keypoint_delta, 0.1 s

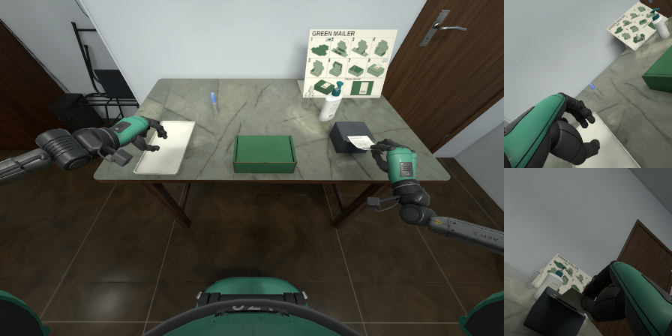R 398 412 388, 0 46 89, 1 -89 46, 0, tips 14 44 123, 19 53 126, 4 54 125, -12 47 121, -28 49 109. L -293 380 396, 13 91 40, -30 42 -86, 26, tips 15 -26 124, 24 -68 126, 6 -67 125, -10 -40 66, -21 -39 59. Base. Head 0 45. Camera 1281, 0 79 61, 100 0 0

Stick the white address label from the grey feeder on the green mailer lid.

R500475470501503498501503499t503517493i500486494m499494497r500500500l500500500 L500500499499502496501498504t500500500i500499499m500500500r500500500l501500500 B500500500
